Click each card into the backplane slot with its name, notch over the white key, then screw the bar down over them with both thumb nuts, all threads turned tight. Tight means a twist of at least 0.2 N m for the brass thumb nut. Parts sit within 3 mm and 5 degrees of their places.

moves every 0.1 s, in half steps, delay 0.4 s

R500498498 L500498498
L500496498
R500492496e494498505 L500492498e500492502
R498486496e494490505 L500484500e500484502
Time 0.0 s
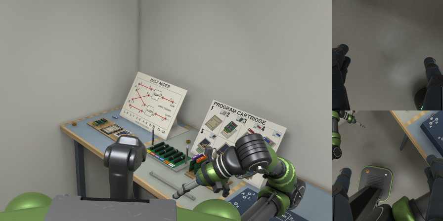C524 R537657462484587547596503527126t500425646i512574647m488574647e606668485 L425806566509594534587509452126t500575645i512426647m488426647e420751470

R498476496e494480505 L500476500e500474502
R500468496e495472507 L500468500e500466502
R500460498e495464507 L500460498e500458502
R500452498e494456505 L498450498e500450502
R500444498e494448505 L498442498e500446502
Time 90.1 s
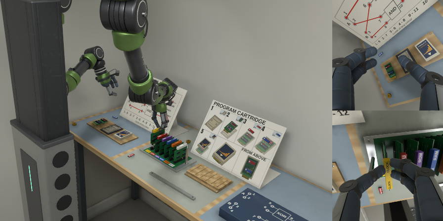C524 R504707663509599491570487430005t500489644i512511646m488511646e486624576 L440670695536575556513556418037t500528646i512474647m488474647e389637598

hold
R500498496
R499498494
hold
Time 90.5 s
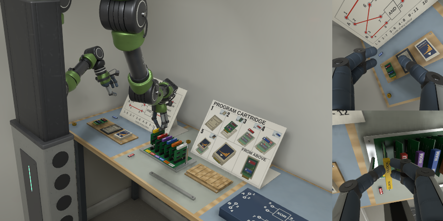C524 R504707663508599491570488430005t500489644i512511646m488511646e486624577 L440670695536574556513556418037t500528646i512474647m488474647e389637598

hold
hold
R502502496
R501506494
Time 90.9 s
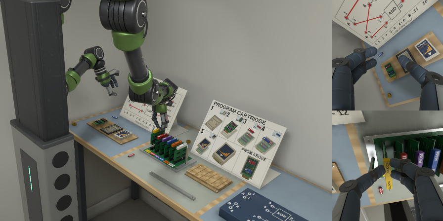C524 R504707663508599491570488430005t500489644i512511646m488511646e486624576 L440670695536574556513556418037t500528646i512474647m488474647e389637598

R501512494
R500516496
R500522498
R500526496
R499528494
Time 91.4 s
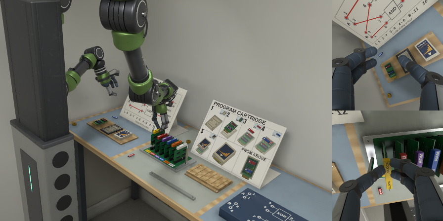C524 R504708662508599491570488430005t500489644i512511646m488511646e486624576 L440670695536574556513556418037t500528646i512474647m488474647e389637598

R499528494
R499528492
R499532488
R499532488t500532479i500473486m500473486
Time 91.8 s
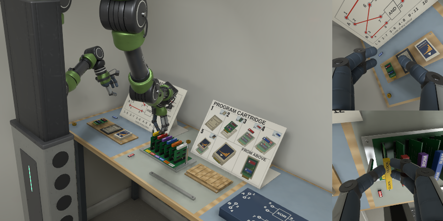C524 R504712662508599491570488430005t500489644i512511646m488511646e487623578 L440670695536574556513556418037t500528646i512474647m488474647e389637598

hold
R501518492
R501506492
R501498494
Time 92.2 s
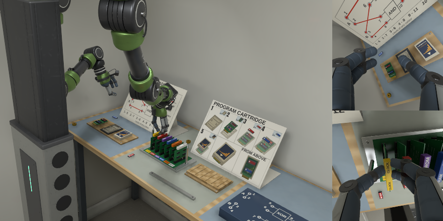C524 R504713662509599492570488430005t500490644i512511646m488512646e487622579 L440670695536574556514556418037t500528646i512474647m488474647e389637599

R502492496
R502490496
hold
hold
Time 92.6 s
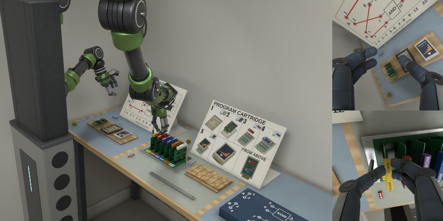C524 R504713662509599492570488430005t500490643i512512646m488512646e487623579 L440670695536574556514556418037t500528646i512474647m488474647e389637599

hold
hold
Rt500526485i500479490m500479490
Rt500509496i500493497m500493497
Rt500499500i500501500m500501500
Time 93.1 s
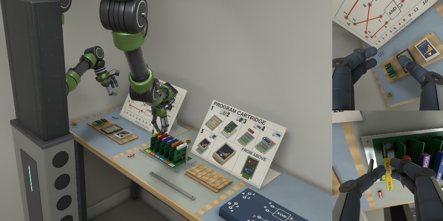C524 R504712662508599491570488430005t500489644i512511646m488511646e487623578 L440670695536575556513556418037t500528646i512474647m488474647e389637598

Rt500498500i500502500m500502500
Rt500498500i500503500m500503500
Rt500500499
Rt500500499
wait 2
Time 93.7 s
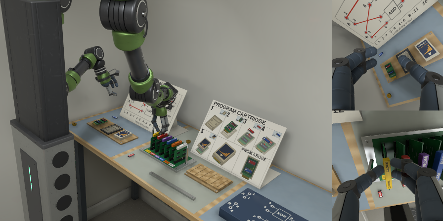C524 R504712662508599491570488430011t500485645i512513647m488513646e487623577 L440670695536574556513556418037t500528646i512474647m488474647e389637598

hold
R500496498
R500486496
R499474494506498499500
R502470480524492499500
R506474459544480499500t500499501i500501500m500501500
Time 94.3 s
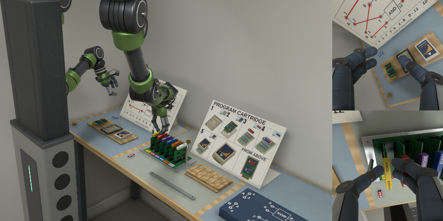C524 R504712662508599491570488430013t500485644i512515647m488515646e487623577 L440670695536574556513556418037t500528646i512474647m488474647e389637598

R511478432554458496500
R515480412553436490500t500498501i500501500
R516482404542426481500m500501500
R514486406530428477500
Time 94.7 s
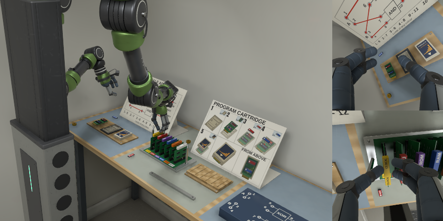C524 R504708661509600498572492431013t500485644i512515647m488515646e486626574 L440670696536575556513555418037t500528646i512474647m488474647e389637598

R512490422522444476500
R508494441516464480500
R504496463509480487500
hold
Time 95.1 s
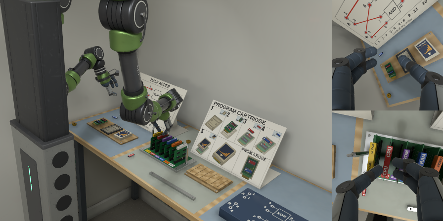C524 R507705649510596528590503457016t500483645i512516647m488516646e482634552 L440670695536574556513556418037t500528646i512474647m488474647e389637598

hold
hold
hold
hold
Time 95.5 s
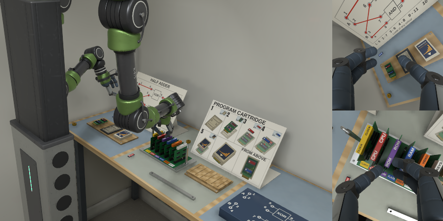C524 R508704640513592538597496477016t500483645i512516647m488516646e478636541 L440670695536574556513556418037t500528646i512474647m488474647e389637599

hold
Rt500496502i500503501m500503501
R500498498502500500500t500483505i500517504m500517504
Rt500466505i500537505m500534505
Rt500456501i500547500m500548500
Rt500460496i500540496m500539497
Rt500474495i500524495m500525495
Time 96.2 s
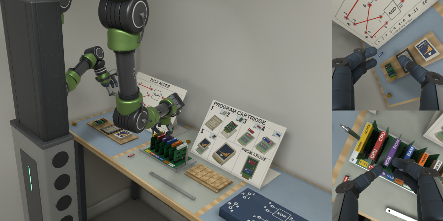C524 R508704640513592538597496477018t500482645i512517647m488517647e477637540 L440670695536574556513556418037t500528646i512474647m488474647e389637599

hold
Ri500504498
Rt500499499m500502499
R499502492500498498500t500508499i500493499m500493499 L492504501502502502500
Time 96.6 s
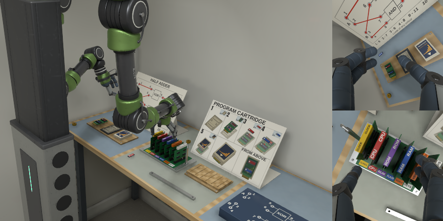C524 R508704640513591539597496477109t500437649i512563650m488563650e477637540 L440670695536574556513556418037t500528646i512474647m488474647e389637599

R502506482500496496500t500512500i500489500m500488500 L480514504503504508500
R506512461501490492500t500511500i500489500m500489500 L459532512502508520500
R510520439501484488500t500511500i500489500m500490500 L434554521500516536500
R513528412500472480500t500510499i500489499m500490499 L411572531497526553500
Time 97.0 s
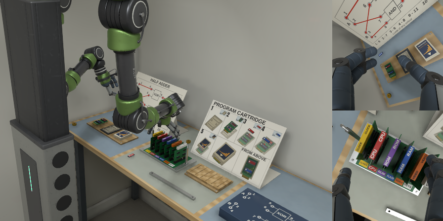C524 R508704640513591539597496477126t500426646i512573647m488573647e477637540 L440670695536574556513556418037t500528646i512474647m488474647e389637599

R517532392497460472500t500510499i500489499m500490499 L391588538497538565500
R521532377492448465500t500511500i500488500m500489500 L380596541500552572500
R522528369485434457500t500512496i500487494m500488496 L376602541504568576500
R524526365476426458500t500512492i500487490m500488492 L372602542504580576500
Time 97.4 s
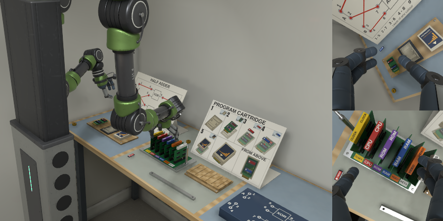C524 R510706634515591540598491483100t500441646i512558647m488558647e476637537 L433676698530578555502557418037t500528646i512474647m488474647e390637600

R524530363466422463500t500513485i500487485m500486485 L371604540500588572500
R524538367457426476500t500512488i500489490m500488488 L370602542487588564500
R525550375447434493500t500511492i500489494m500489492 L370604544469584550500
R525556389445446508500t500511497i500490498m500490497 L374602547451572535500
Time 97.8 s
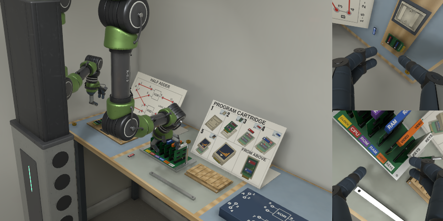C524 R513711615521589541595472513070t500456643i512541643m488543644e469637527 L414692705513586550457550425037t500528646i512474647m488474647e392637606

R522560405446460518500t500506499i500494499m500494499 L380596547438560521500
R518552424452472519500t500505500i500496500m500495500 L399582539439544510500
R512540444464482518500t500503499i500498500m500498500 L428562526452530503500
R508524463475488513500t500508496i500494498m500495498 L457542513472516501500
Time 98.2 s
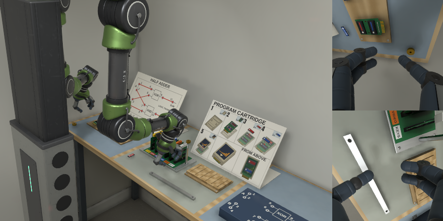C524 R517718594517594529577469555040t500471630i512527631m488528631e466637524 L394709711506593537415524453037t500528646i512474647m488474647e393637613

R504512477t500502499i500498500m500499500 L478520502486508501500
Rt500499502i500501501
Rt500497502i500502501
hold
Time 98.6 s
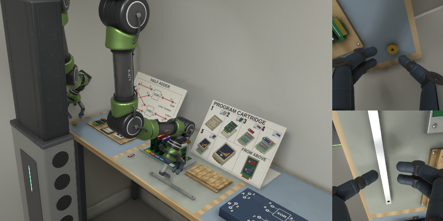C524 R520726582504600507569492572027t500477629i512521630m488522630e473637532 L379722717506600506405507471037t500528646i512474647m488474647e393632637

R500500500
hold
hold
hold
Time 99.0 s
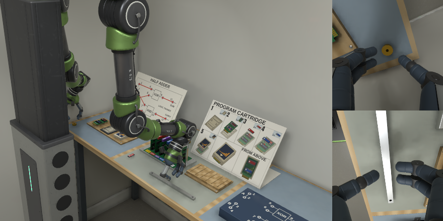C524 R520727579502600503568497574026t500478629i512521631m488521630e475637534 L377724717505600502404505473037t500528646i512474647m488474647e392630643

R500500498 L502498498
hold
hold
hold
hold
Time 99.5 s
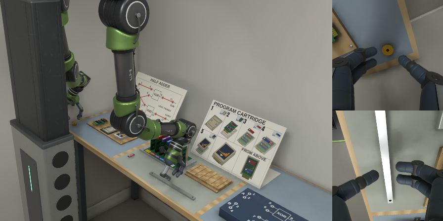C524 R520728580502600502568497574026t500478629i512521631m488521630e476637534 L377724717505600502404505473037t500528646i512474647m488474647e392630643

R498508498 L498512500
R498518498 L498526500
R498524498 L498538498
R500528498 L498542498
R500534498 L500538498
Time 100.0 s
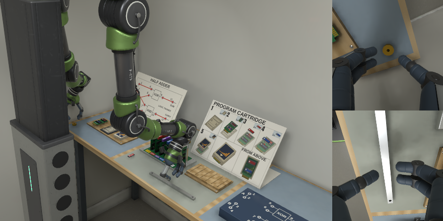C524 R520728580502600502568497574026t500478629i512521631m488521630e476637534 L377724717505600502404505473037t500528646i512474647m488474647e392630643

R500540498 L500530498
R500538498 L500520498
R500532498 L500512498
R500524496
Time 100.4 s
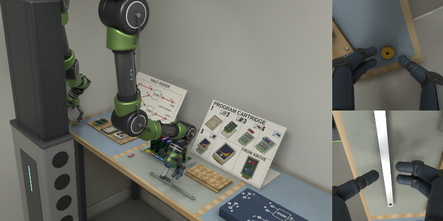C524 R520731580502600502568497574026t500478629i512521631m488521630e477637536 L377729717505600501404505473037t500528646i512474647m488474647e392628647

R500516496
R500508498
hold
Rt500499502
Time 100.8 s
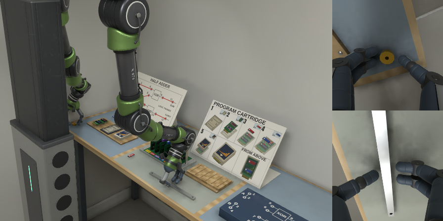C524 R520737580502600502568497574026t500478629i512521631m488521630e479637538 L377734718505600502404505473037t500527645i512474647m488474647e392626651

hold
hold
Rt500503502i500495500m500496500 Lt500492500i500508500m500508500
Lt500489500i500512500m500512500
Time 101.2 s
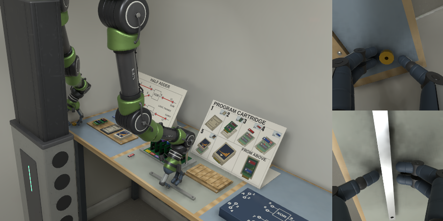C524 R520738580502600502568497574025t500479628i512521631m488521630e480636539 L377734718505600502404505473036t500527645i512474647m488474647e392626652

Rt500503501i500495500m500495500 Lt500496500i500502500m500502500
Rt500504501i500495500m500495500 Lt500495499i500504499m500504499
Ri500495500m500496500 Lt500491497i500508498m500507498
Rt500503501i500495500m500495500 Lt500486495i500512496m500512496
Rt500498501i500500499m500498500 Li500510497
Rt500502499i500498498m500499499
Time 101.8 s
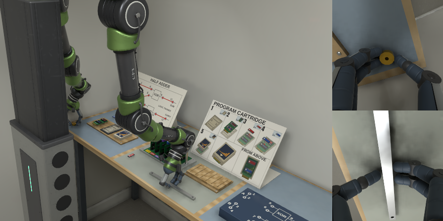C524 R520738580502600502568498574018t500481628i512516631m488517630e480636539 L377734718505600502404505473021t500520645i512481647m488482647e392626652

Rt500505498i500496498m500497498
Rt500508497i500494497m500495497
R502500500 L502490498
R502494500 L502474498502498500500
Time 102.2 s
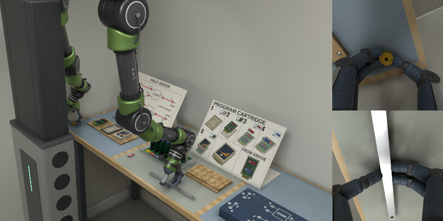C524 R520738580502600502568497574013t500483628i512513631m488513631e480637539 L377734718505600502404505473015t500516644i512484646m488484646e392626652

R500484500 L517452492508490499500
R500472500502500498500i500494497 L542428481518476496500
R499460508506500495500 L571406470527462493500
R498448518509500491500 L593390462535452490500
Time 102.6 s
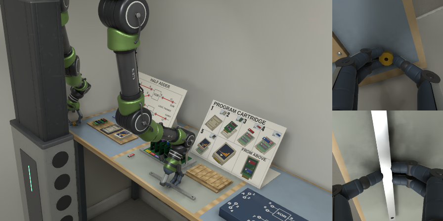C524 R520739580502600502568497574011t500485627i512513630m488513630e480637539 L377734718505600502404505472015t500516644i512484646m488485646e392626652

R495434531514502484500 L606382459539444484500
R494424543518502482500 L614380458540438480500
R493418549522500480500 L618390457535426470500
R493416553522500478500 L622404457526410457500
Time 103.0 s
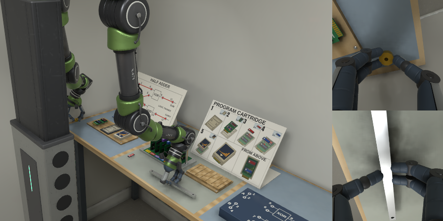C524 R520735581503600503568496574011t500485628i512513630m488513630e478637537 L382725716506599510407509463015t500516644i512484646m488485646e393632638

R494418557522500478500 L622426459514394446500
R495422563522502480500 L619448461501386438500
R493430571520502484500 L611468462489384433500
R494440579519502486500 L603482465480384428500
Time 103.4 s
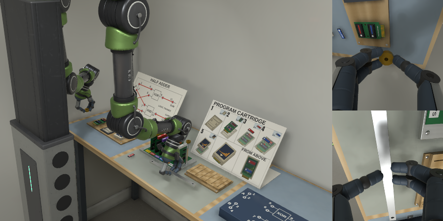C524 R520724587512599512567483572011t500485628i512513630m488513630e472637531 L400706711507594533426527439015t500516644i512484646m488485646e394636619

R493454587515502488500 L599490467476382426500
R494470593513502491500 L597496468472382426500
R494482597 L599496467468382429500
R494490599506500499500 L603494467465382431500
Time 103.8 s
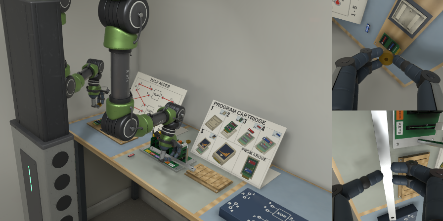C524 R519710599524594524564466568011t500485628i512513630m488513630e470637527 L421696705513589545493546411015t500516644i512484646m488485646e394637611

R494492599501500506500 L613488464459382434500
R495494601493502513500 L623482463455380438500
R495494601486502520500 L635474460450384449500
R497492603477500529500 L644466457448392461500
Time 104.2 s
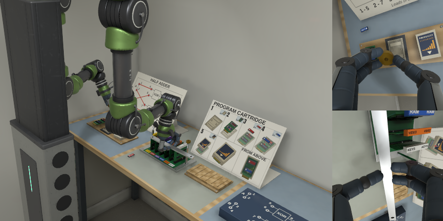C524 R518706612529591529563459566011t500485628i512513630m488513630e472637532 L435695701518588543555528421015t500516644i512484646m488485646e392637607

R498494595469500533500 L644458457451408473500
R501496582465500534500 L635454462458424482500
R501498564465500530500 L619456465465440490500
R498504540474500521500 L594464472471454493500
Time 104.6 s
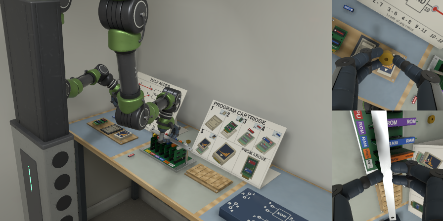C524 R517705628525593527566464566011t500485628i512513630m488513630e480635547 L453693696520591536595490470015t500516644i512484646m488485646e390637602

R496508519483500512500 L568472477479466496500
R496508504 L541482484488478497500
R498504498498500502500
L508494495498496498500t500490497i500510497
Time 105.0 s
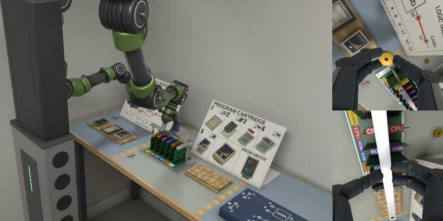C524 R517706643508599510570488570011t500485628i512513630m488513630e491625573 L475687690517596521596479520015t500516644i512484646m488485646e393637608

L502496498
hold
hold
R498498496500502500500
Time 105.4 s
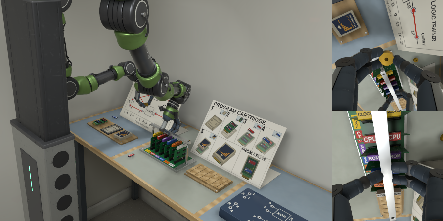C524 R517707645503600502571497571011t500485628i512513630m488513630e495618583 L484684687516598515591480536015t500516644i512484646m488485646e397637612

hold
R497500494500502502500
R498502496
R498508498
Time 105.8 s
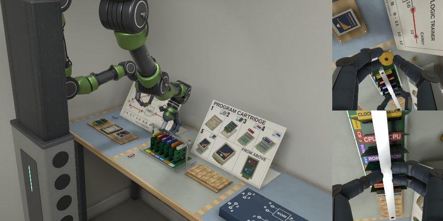C524 R517707645502600502571497571011t500485628i512513630m488513630e495618583 L484684687516598514591480536015t500516644i512484646m488485646e397637612

R498512498
R498516498
R500520496
R498520496
